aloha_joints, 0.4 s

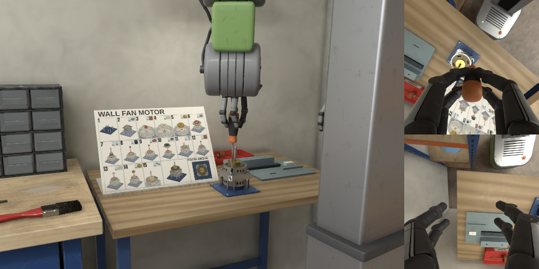R joints 46 -11 76 48 60 -147 -74, 379 -508 208, 0 1 -100, 5 100 1, 90, tips 18 -53 146, 18 53 147, -18 53 147, -18 -53 147. L joints -38 7 70 34 123 144 97, 469 -107 239, 0 0 -100, -44 90 0, 7, tips 19 12 145, 18 -11 146, -18 -10 145, -18 12 145. Torso joints 848. Base. Camera -458 600 423, 83 -52 -19, -53 -85 1
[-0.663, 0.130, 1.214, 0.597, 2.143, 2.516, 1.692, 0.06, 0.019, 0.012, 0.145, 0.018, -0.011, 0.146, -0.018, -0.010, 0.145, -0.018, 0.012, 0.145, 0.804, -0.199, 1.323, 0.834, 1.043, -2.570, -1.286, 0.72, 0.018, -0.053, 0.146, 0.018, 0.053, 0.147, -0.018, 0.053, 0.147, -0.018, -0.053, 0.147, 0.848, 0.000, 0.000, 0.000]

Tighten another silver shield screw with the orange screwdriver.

[-0.662, 0.103, 1.286, 0.514, 2.202, 2.442, 1.212, 0.00, 0.017, 0.003, 0.141, 0.021, 0.006, 0.138, -0.015, 0.007, 0.138, -0.015, -0.009, 0.136, 0.803, -0.197, 1.323, 0.832, 1.043, -2.571, -1.286, 0.72, 0.019, -0.053, 0.146, 0.018, 0.053, 0.147, -0.018, 0.054, 0.147, -0.018, -0.054, 0.147, 0.847, 0.000, 0.000, 0.000]
